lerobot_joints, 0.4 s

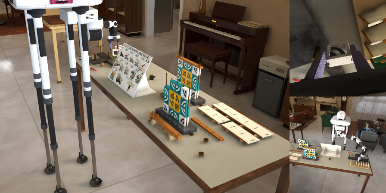R joints -87 87 97 64 79 89 -58, 603 478 95, -4 -21 -98, 99 -16 0, 53. Torso joints 682. Base. Camera -475 -1991 883, 45 79 -43, 87 -49 2
{"j1.pos": -86.7, "j2.pos": 87.3, "j3.pos": 97.4, "j4.pos": 64.1, "j5.pos": 78.6, "j6.pos": 89.0, "j7.pos": -57.6, "grip.pos": 48, "t1.pos": 682.3, "forward.pos": 0.0, "left.pos": 0.0, "turn_left.pos": 0.0}

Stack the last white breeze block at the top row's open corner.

{"j1.pos": -92.9, "j2.pos": 93.8, "j3.pos": 93.6, "j4.pos": 82.1, "j5.pos": 75.2, "j6.pos": 92.2, "j7.pos": -63.9, "grip.pos": 39, "t1.pos": 682.3, "forward.pos": 0.0, "left.pos": 0.0, "turn_left.pos": 0.0}
